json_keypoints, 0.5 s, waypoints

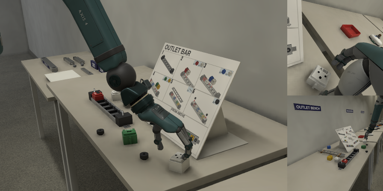R 480 -479 916, 16 8 -98, 43 -90 0, 64, tips 15 8 124, 24 86 126, 6 86 125. Base. Camera 61 -1153 1343, 43 84 -32, 88 -47 -6
{"arm": {"points": [460.2, -488.8, 1033.9, 461.7, -441.4, 916.0, 497.7, -516.8, 915.7], "thumb": [15.1, 7.7, 124.1], "index": [23.8, 86.3, 125.6], "middle": [6.3, 86.2, 125.4]}, "base": [0.0, 0.0, 0.000]}

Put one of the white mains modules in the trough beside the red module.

{"arm": {"points": [478.0, -485.4, 1000.1, 479.4, -437.8, 882.2, 516.9, -513.1, 882.2], "thumb": [15.2, 7.3, 124.1], "index": [23.8, 86.5, 125.6], "middle": [6.2, 86.4, 125.5]}}
